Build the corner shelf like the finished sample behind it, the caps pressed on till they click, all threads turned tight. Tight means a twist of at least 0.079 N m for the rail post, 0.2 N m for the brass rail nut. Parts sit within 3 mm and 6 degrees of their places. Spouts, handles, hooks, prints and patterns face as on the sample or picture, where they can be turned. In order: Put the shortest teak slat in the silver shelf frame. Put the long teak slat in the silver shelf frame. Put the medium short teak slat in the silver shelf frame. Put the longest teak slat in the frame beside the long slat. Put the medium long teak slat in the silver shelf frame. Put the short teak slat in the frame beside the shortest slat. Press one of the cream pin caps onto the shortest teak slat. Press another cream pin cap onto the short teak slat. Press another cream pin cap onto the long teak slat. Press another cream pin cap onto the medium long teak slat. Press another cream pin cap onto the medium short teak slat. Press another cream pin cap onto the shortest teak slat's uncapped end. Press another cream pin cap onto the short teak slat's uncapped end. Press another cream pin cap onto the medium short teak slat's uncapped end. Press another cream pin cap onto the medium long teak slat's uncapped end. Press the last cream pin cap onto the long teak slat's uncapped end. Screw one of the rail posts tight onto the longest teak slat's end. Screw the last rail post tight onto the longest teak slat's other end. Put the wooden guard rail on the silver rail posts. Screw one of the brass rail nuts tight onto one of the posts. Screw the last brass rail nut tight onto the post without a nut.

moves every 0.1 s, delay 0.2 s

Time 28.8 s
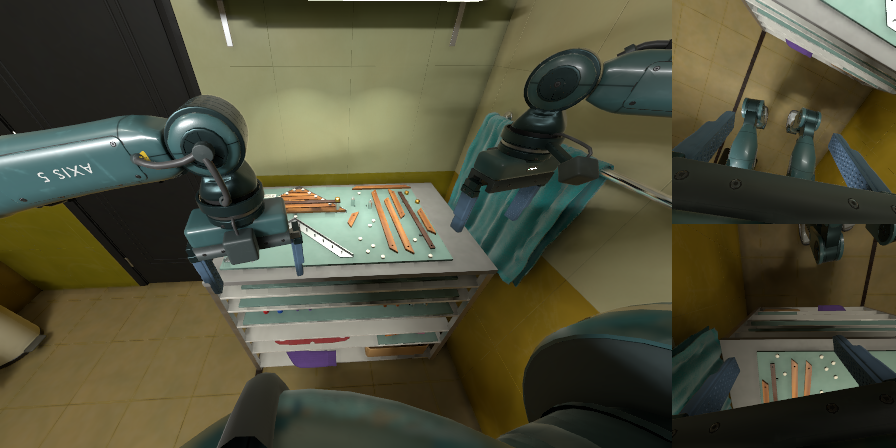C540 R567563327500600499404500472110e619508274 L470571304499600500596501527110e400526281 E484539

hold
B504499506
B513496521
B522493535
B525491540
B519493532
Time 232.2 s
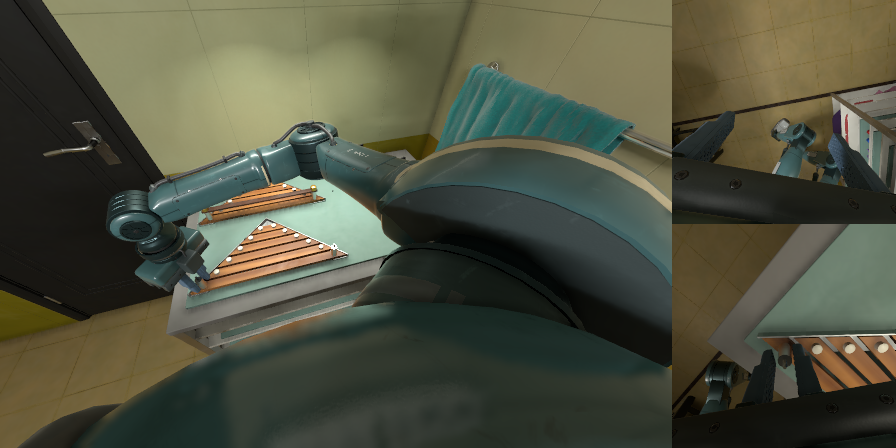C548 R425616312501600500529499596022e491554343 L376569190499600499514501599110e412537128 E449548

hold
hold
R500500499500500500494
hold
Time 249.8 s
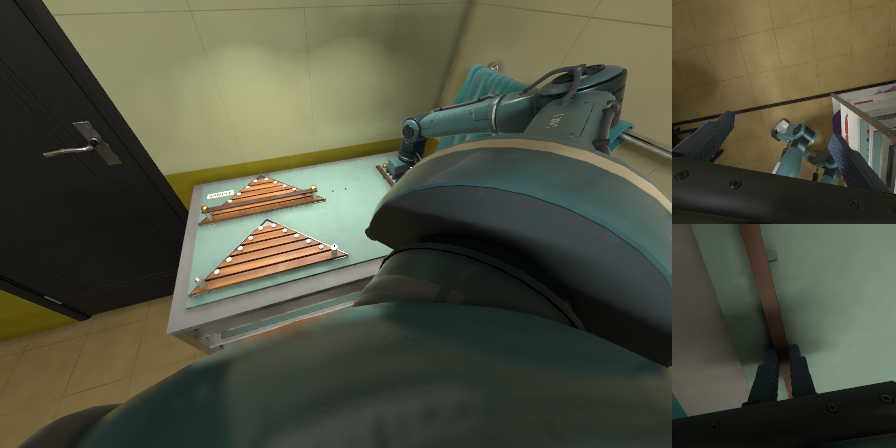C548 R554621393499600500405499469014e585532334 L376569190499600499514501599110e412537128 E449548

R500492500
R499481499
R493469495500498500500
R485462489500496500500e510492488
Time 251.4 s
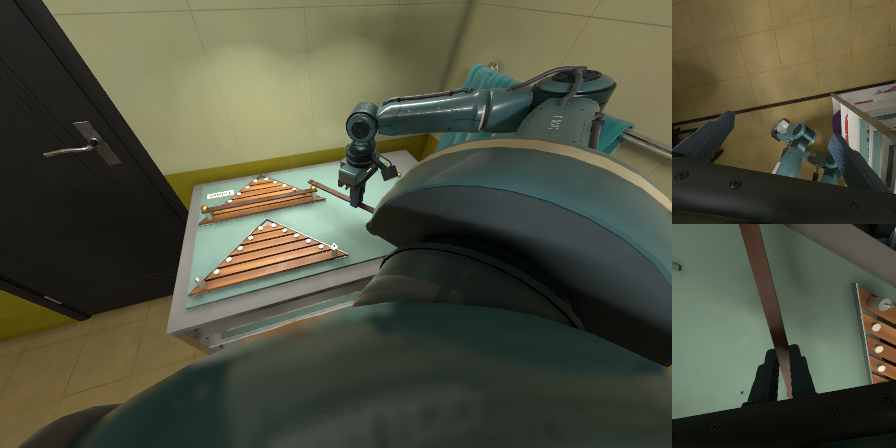C548 R511604360500600500447500415014e581535338 L376569190499600499514501599110e412537128 E449548

R469500476499482500500
R469500476499482500500
R468500475500482501500
R467500474500481501500
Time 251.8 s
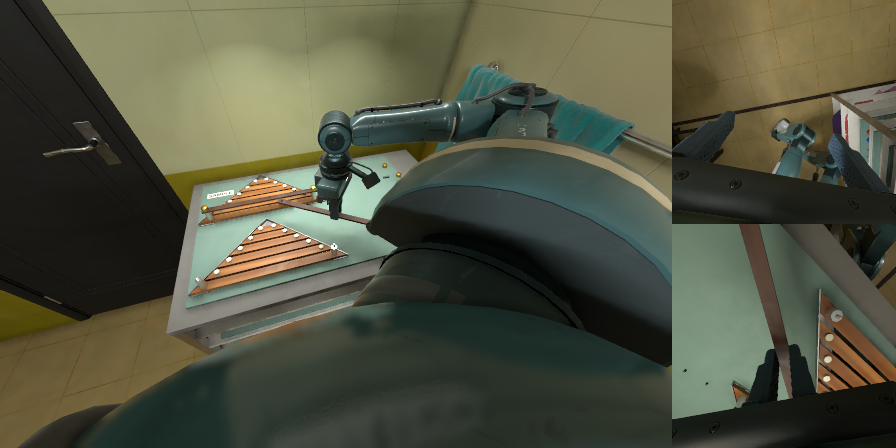C548 R497604349501600499473499404014e571543345 L376569190499600499514501599110e412537128 E449548

R466500474500482500500e462518514
R464500472500482500500e457517513
R462500470500482500500e453517511
R460500468500483500500
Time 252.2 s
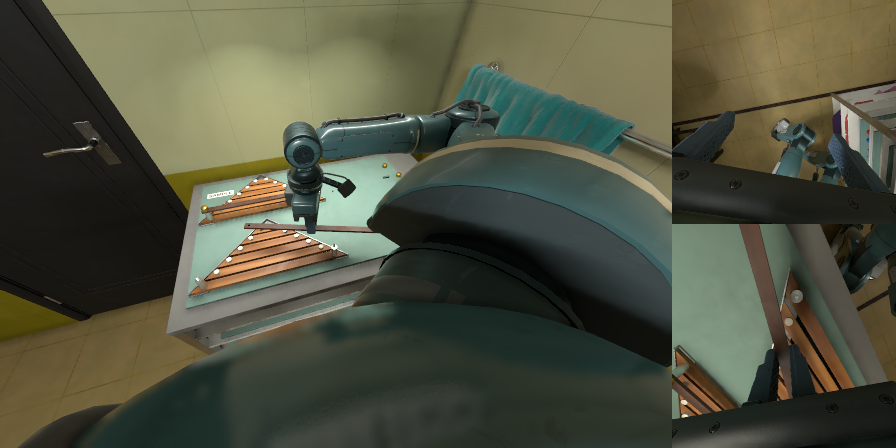C548 R482604338501600500502500400014e555551352 L376569190499600499514501599110e412537128 E449548

R461501469500485500500
R466504473500488500500
R477506482500493501500
R489508491500497501500
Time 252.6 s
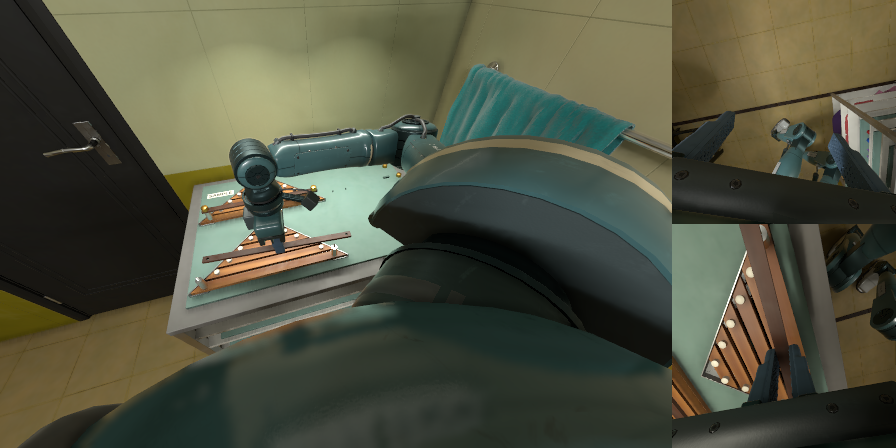C548 R465605325502600500525500403014e532558354 L376569190499600499514501599110e412537128 E449548

R496506497
hold
R500500500
hold
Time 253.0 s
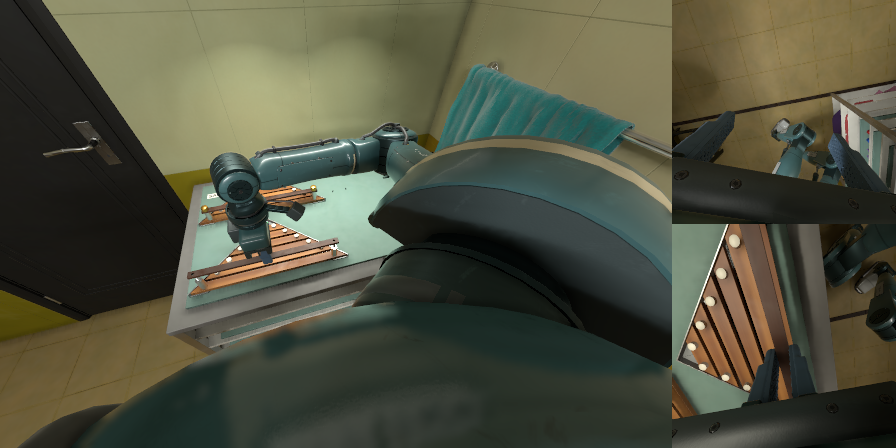C548 R462607323501600500528500404014e529560353 L376569190499600499514501599110e412537128 E449548

hold
R501503500
R501506501
R500507501
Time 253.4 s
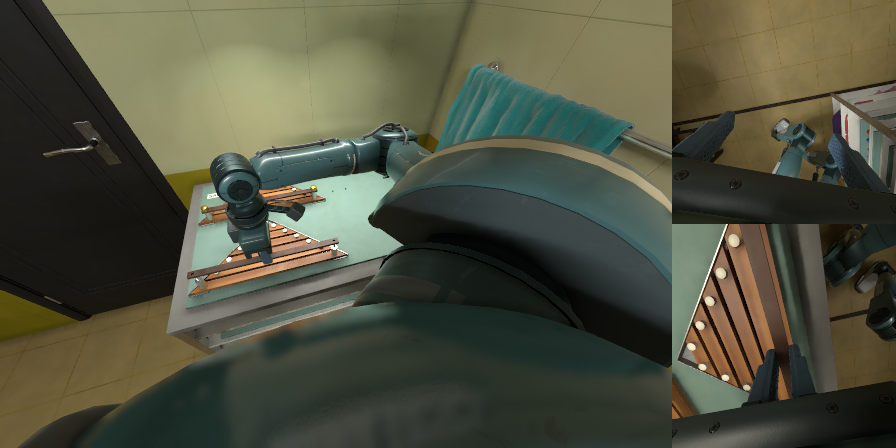C548 R462608323501600500528500404014e529560353 L376569190499600499514501599110e412537128 E449548

R500507500
hold
R501502500
R501501500500499498500
